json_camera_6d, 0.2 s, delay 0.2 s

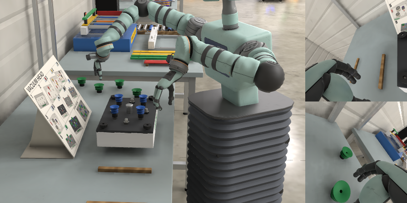R -263 -126 2107, 1 93 36, -32 -34 88, 65, tips 12 0 104, 20 78 105, 5 78 105. L 39 9 1422, 0 93 37, 69 -27 68, 43, tips 13 -11 104, 20 -67 105, 5 -67 105. Base. Camera 750, 0 -93 -37
{"right": {"position": [-0.263, -0.126, 2.107], "rotation": [-0.948, 0.121, -0.295, -0.319, -0.343, 0.884], "gripper": 0.065, "thumb": [0.012, 0.000, 0.104], "index": [0.020, 0.078, 0.105], "middle": [0.005, 0.078, 0.105]}, "left": {"position": [0.039, 0.009, 1.422], "rotation": [-0.726, -0.249, 0.641, 0.688, -0.268, 0.675], "gripper": 0.043, "thumb": [0.013, -0.011, 0.104], "index": [0.020, -0.067, 0.105], "middle": [0.005, -0.067, 0.105]}, "base": [0.000, 0.000, 0.000]}

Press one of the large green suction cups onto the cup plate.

{"right": {"position": [-0.268, -0.128, 2.126], "rotation": [-0.958, 0.107, -0.265, -0.286, -0.354, 0.891], "gripper": 0.065, "thumb": [0.013, 0.001, 0.104], "index": [0.020, 0.078, 0.105], "middle": [0.005, 0.079, 0.105]}, "left": {"position": [0.039, 0.009, 1.422], "rotation": [-0.726, -0.248, 0.641, 0.687, -0.268, 0.675], "gripper": 0.043, "thumb": [0.012, -0.012, 0.104], "index": [0.020, -0.067, 0.105], "middle": [0.005, -0.068, 0.105]}, "base": [0.000, 0.000, 0.000]}
